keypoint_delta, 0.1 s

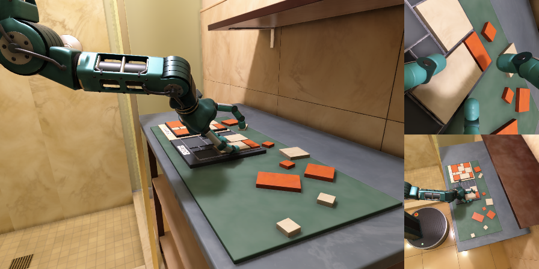R 70 215 617, 74 62 27, 59 -40 -70, 61, tips 0 -39 152, 33 19 152, -34 20 152. Base. Camera 271, -1 31 95, 100 5 0

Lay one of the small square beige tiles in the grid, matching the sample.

R500492499497502502503498496t500500500i500500500m500500500 B500500500
